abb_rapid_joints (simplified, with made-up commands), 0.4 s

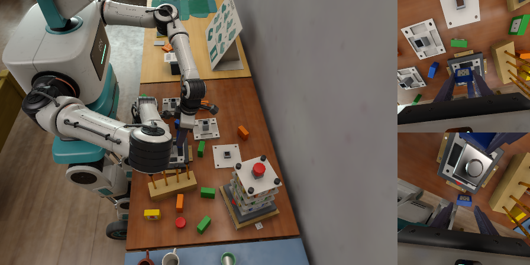R joints 98 35 -127 135 -94 65 -103, 211 -164 83, -23 -8 -97, 33 -94 0, 65. L joints 89 -10 -107 70 -71 78 71, 363 -107 111, -24 2 -97, -8 -100 0, 51. Torso joints 387. Base. Camera 391 -721 931, 5 61 -79, 100 -9 -1
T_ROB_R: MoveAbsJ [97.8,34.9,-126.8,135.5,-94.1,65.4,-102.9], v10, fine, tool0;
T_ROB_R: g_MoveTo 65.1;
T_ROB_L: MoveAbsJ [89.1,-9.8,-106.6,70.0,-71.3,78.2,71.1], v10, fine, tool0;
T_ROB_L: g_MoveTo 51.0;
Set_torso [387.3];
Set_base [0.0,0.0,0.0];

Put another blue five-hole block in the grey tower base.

T_ROB_R: MoveAbsJ [96.3,34.4,-127.5,134.5,-95.7,64.7,-102.6], v30, fine, tool0;
T_ROB_L: MoveAbsJ [85.7,-12.5,-108.4,65.4,-72.1,76.1,73.7], v80, fine, tool0;
T_ROB_L: g_MoveTo 45.5;
Set_base [0.1,0.0,0.0];
